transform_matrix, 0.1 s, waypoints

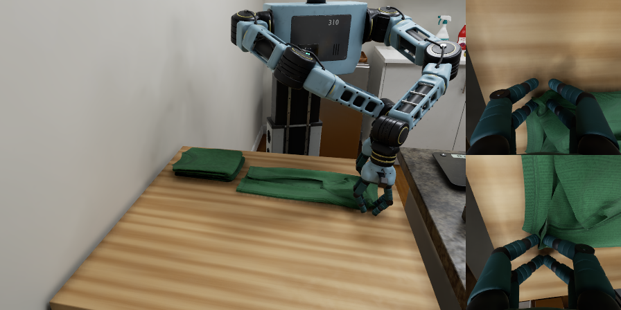R 336 120 865, -7 -6 -100, -39 -92 8, 2, tips 19 -12 129, 19 7 127, -19 6 127, -19 -5 127. L 500 39 867, 1 -11 -99, -39 -91 9, 14, tips 18 15 131, 19 -15 131, -19 -16 130, -19 14 131. Base. Camera 1285 -434 1425, -90 11 -43, 13 99 -2
right matrix: 0.918 -0.389 -0.073 0.336 -0.394 -0.917 -0.057 0.120 -0.044 0.081 -0.996 0.865; gripper: 0.002; thumb: 0.019 -0.012 0.129; index: 0.019 0.007 0.127; middle: -0.019 0.006 0.127; ring: -0.019 -0.005 0.127
left matrix: 0.919 -0.394 0.012 0.500 -0.391 -0.914 -0.106 0.039 0.053 0.093 -0.994 0.867; gripper: 0.014; thumb: 0.018 0.015 0.131; index: 0.019 -0.015 0.131; middle: -0.019 -0.016 0.130; ring: -0.019 0.014 0.131
base: 0.000 0.000 0.000

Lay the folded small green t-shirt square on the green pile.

right matrix: 0.917 -0.388 -0.090 0.335 -0.394 -0.916 -0.072 0.114 -0.055 0.101 -0.993 0.862; gripper: 0.000; thumb: 0.019 0.000 0.124; index: 0.019 -0.007 0.121; middle: -0.019 -0.008 0.120; ring: -0.019 0.008 0.120
left matrix: 0.919 -0.393 0.005 0.499 -0.390 -0.912 -0.127 0.034 0.055 0.114 -0.992 0.865; gripper: 0.005; thumb: 0.018 0.010 0.131; index: 0.019 -0.010 0.131; middle: -0.019 -0.012 0.131; ring: -0.019 0.011 0.131
